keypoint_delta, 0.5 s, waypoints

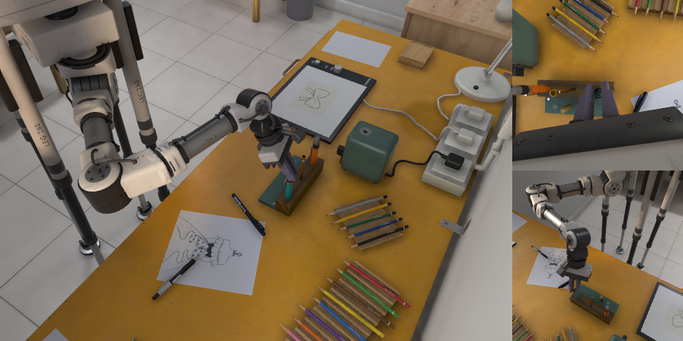R 101 832 727, 44 88 -15, -33 1 -95, 13. Base. Camera 1825, 1 75 66, 100 -1 0

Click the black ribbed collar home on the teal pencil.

R501495500498502500498502500
